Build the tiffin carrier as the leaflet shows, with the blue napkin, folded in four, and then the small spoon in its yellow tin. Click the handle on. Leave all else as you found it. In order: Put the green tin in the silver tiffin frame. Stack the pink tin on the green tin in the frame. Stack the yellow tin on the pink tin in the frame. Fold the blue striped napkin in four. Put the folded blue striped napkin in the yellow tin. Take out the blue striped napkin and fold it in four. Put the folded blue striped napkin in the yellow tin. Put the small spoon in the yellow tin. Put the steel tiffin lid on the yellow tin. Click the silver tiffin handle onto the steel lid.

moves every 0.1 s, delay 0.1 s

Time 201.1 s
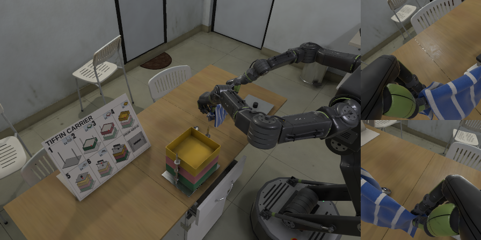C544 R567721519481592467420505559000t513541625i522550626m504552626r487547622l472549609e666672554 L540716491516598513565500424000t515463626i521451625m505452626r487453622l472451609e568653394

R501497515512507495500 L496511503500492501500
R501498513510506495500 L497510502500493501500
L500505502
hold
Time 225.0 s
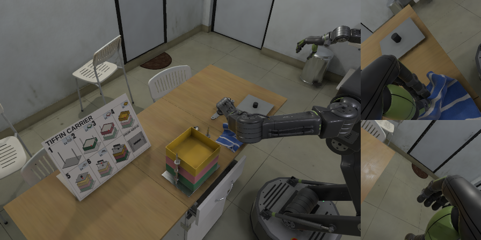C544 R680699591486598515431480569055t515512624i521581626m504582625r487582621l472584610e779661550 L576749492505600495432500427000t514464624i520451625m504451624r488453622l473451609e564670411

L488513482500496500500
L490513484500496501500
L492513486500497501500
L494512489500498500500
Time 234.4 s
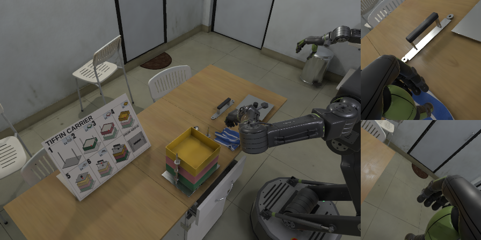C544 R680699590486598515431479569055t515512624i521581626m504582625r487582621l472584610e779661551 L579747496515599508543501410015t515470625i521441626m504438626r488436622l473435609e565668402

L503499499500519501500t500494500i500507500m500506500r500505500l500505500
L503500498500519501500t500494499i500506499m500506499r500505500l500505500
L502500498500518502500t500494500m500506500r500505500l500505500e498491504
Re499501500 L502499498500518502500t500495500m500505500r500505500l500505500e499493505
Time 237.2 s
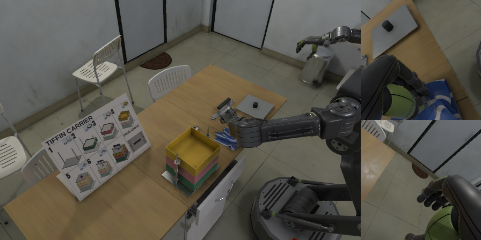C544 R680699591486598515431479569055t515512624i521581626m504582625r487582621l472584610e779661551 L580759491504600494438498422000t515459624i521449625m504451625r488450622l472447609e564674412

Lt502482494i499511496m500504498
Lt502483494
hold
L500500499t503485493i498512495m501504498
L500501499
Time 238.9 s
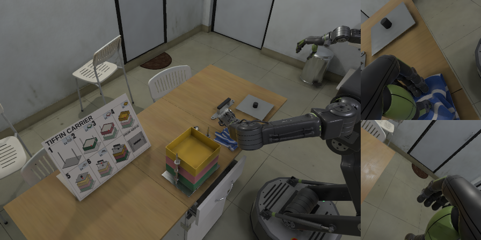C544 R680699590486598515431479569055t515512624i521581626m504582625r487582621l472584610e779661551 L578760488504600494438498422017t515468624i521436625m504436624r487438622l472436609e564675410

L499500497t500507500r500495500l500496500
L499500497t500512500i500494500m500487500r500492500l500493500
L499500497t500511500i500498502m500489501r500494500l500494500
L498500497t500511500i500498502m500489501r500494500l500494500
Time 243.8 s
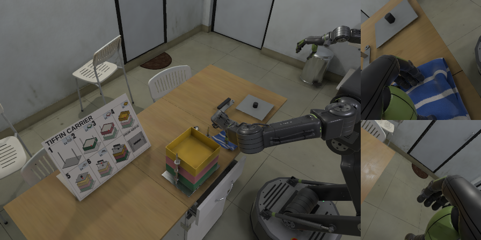C544 R680699590486598515431479569055t515512624i521581626m504582625r487582621l472584610e779661551 L570760486505600495437499422059t515490624i521416626m504416626r487415622l473416611e565676408

L500502499
L501502499
L500502499
L500503499t500495500i500504500m500505500r500505500l499498498
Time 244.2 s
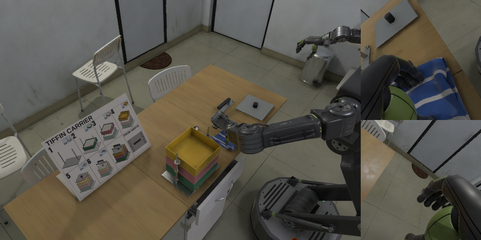C544 R680699590486598515431479569055t515512624i521581626m504582625r487582621l472584610e779661551 L570760486505600495437500422059t515491624i521416626m504416625r487415622l473416611e565677408

hold
Li500504500r500505500
Lt500495500i500505500m500504501r500505500l500503499
Li500505500m500504501r500505500l500506500
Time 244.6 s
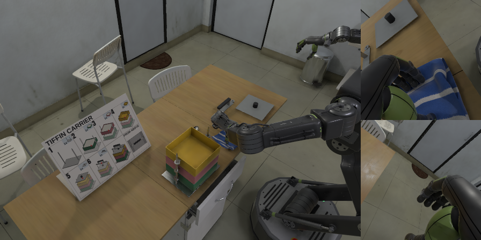C544 R680699590486598515431479569055t515512624i521581626m504582625r487582621l472584610e779661551 L570760486505600495437500422052t515487624i521421626m504420625r487421622l472416609e565677408

Lt500495500i500505500m500505501r500506500l500507500
Lt500496500i500506500m500505500r500506500l500506500
Lt500496500i500506500m500505500r500506500l500506500
Lt500496500i500506500m500505500r500506500l500506500
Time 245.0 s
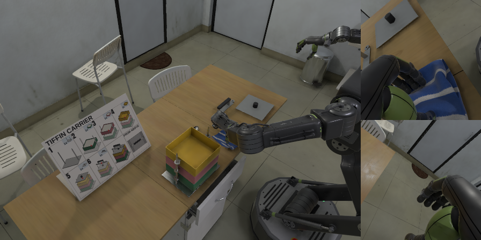C544 R680699590486598515431479569055t515512624i521581626m504582625r487582621l472584610e779661551 L570760487505600495437500422042t515484624i521428626m504425625r487428622l472424609e565677408

Lt500495500i500507499m500505500r500506500l500506500
Lt500495500i500507500r500506500l500506500
Lt500494500i500506500m500504501r500506500l500505500
Lt500494500i500505500m500504501r500506500l500505500
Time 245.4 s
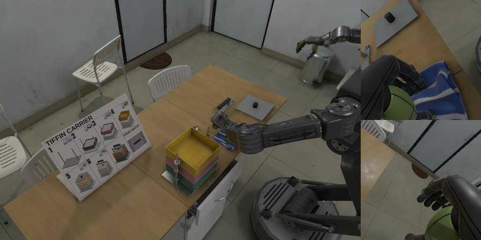C544 R680699590486598515431479569055t515512624i521581626m504582625r487582621l472584610e778661551 L570760486505600495437499422033t515481625i521435626m504430625r487435622l472431609e565677408

Lt500494500i500507500m500504501r500506500l500505500
Lt500493500i500506500m500505500r500506499l500505500
Lt500493500i500506500m500505500r500506499l500505500
Lt500492499i500507499m500505500r500506500l500505500
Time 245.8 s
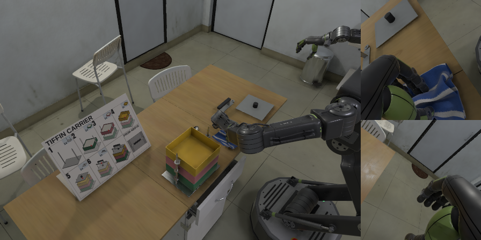C544 R680699590486598515431479569055t515512624i521581626m504582625r487582621l472584610e778661551 L570760486505600495437499422022t515476625i521442626m504436625r487442622l472438609e565677408

Lt500491499i500507499m500505500r500505500l500505500
L501502498t500491499i500507499m500505500r500505500l501505500
Li500506499m500504500r500506500l501505500
Lt500499500i500506499m500505500r500506500l500505500
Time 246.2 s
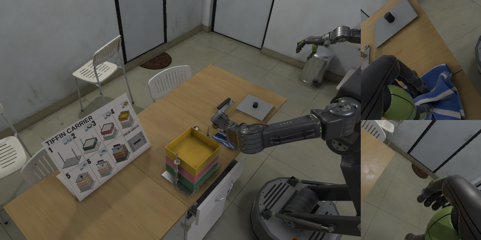C544 R680699590486598515431479569055t515512624i521581626m504582625r487582621l472584610e779661551 L570760486505600495437499422011t514470625i521448626m504442625r487448622l473444609e565676408

Li500506498m500505500l500504500
L500503499m500505500r501503499l500505500
Li499503499m500505500l500504500
Lm500505500
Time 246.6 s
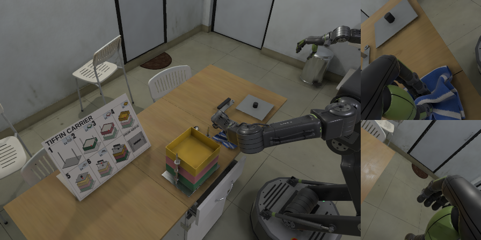C544 R680699590486598515431479569055t515512624i521581626m504582625r487582621l472584610e779661551 L570760487505600495437499422007t515472625i522451625m504447625r487452622l472449609e565677408

Lm500505500
Lt500495499i500501500m500503500
Lt501488498i500503499m500501499
Lt502480495i499507497m500503498
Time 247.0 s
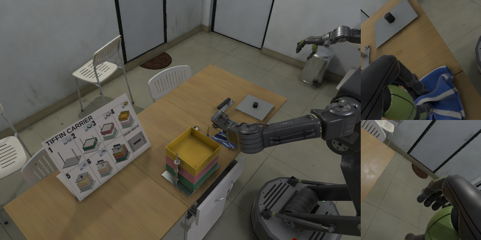C544 R680699590486598515431479569055t515512624i521581626m504582625r487582621l472584610e779661551 L570760487505600495437499422005t515470625i521451625m504450625r488453622l472451609e565677408

Lt502476492i499510495m500504497
L500502498m500505498
Lt503477493i499510496m501505498
L500503498
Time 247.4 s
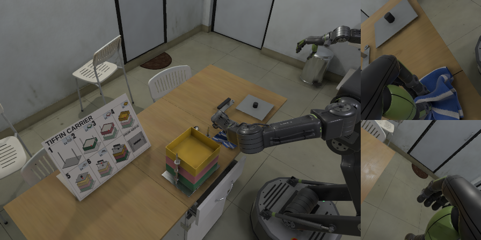C544 R680699590486598515431479569055t515512624i521581626m504582625r487582621l472584610e778661551 L570760486505600495437499422001t514467624i522452625m504450625r488452622l472451609e565677408

Lm501506498
Li498511495
Lt503478492
L500503498i498512495m500507497
hold
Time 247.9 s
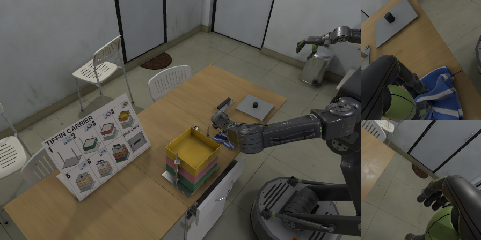C544 R680699590486598515431479569055t515512624i521581626m504582625r487582621l472584610e778661551 L570760486505600495437499422001t515467625i522451625m504450626r488452622l472451609e565677408

hold
hold
Li496511495
L500502498
L500498498
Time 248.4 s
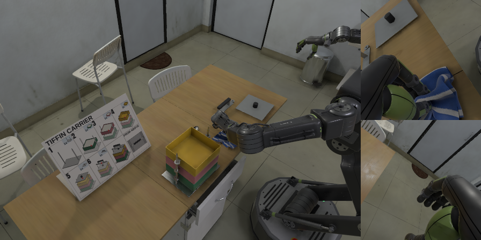C544 R680699590486598515431479569055t515512624i521581626m504582625r487582621l472584610e779661551 L571760486505600495437499422001t514467625i520452625m504451626r488452622l472451609e565677408

L500494498
L500489499
L500485499
L500482499
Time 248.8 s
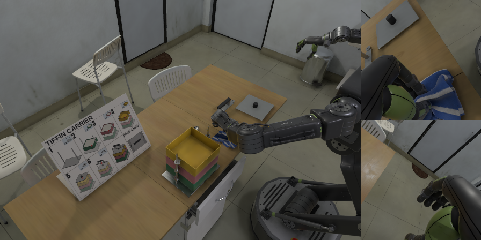C544 R680699590486598515431480569055t515512624i521581626m504582625r487582621l472584610e778661551 L570756486505600495437499422001t514467625i519451625m504451626r488452622l472451609e565675407

L500479499
L500479500
L501482499
L500488499
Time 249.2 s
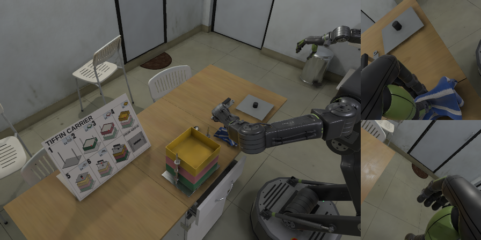C544 R680699590486598515431479569055t515512624i521581626m504582625r487582621l472584610e778661551 L570748486505600495437499422001t514467625i519451625m504451626r488452622l472451609e565672404

hold
hold
hold
hold
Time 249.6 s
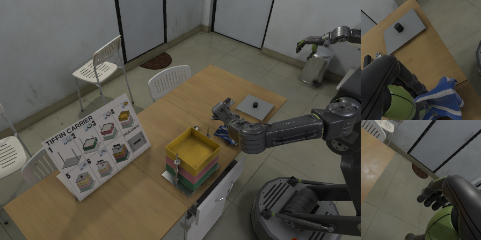C544 R680699590486598515431479569055t515512624i521581626m504582625r487582621l472584610e778661551 L570747486505600495437499422001t514467625i519451625m504451626r488452622l472451609e565671404

hold
hold
L500487499
L500473498e500487494
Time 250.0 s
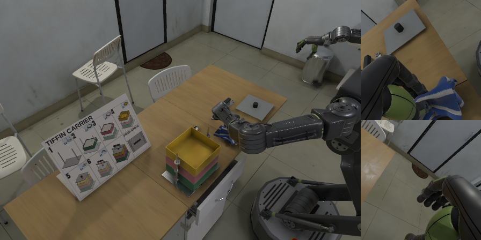C544 R680699590486598515431480569055t515512624i521581626m504582625r487582621l472584610e779661551 L570745486505600495437499422001t514467625i519451625m504451626r488452622l472451609e565671404

L499459498e501483490
L499451497e501481490
L499446497e502482490
L498444496e502483493
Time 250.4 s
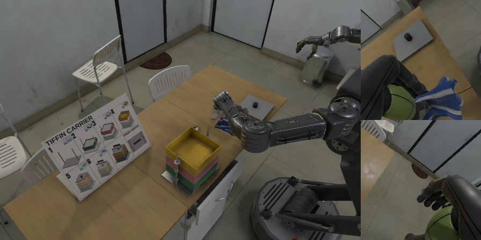C544 R680699590486598515431479569055t515512624i521581626m504582625r487582621l472584610e779661551 L570726485505600495437499422001t514467625i519451625m504451626r488452622l472451609e565663400

L496444495e503483491
L492446491e503484492
L486451485500500499500e504486490
L479455479
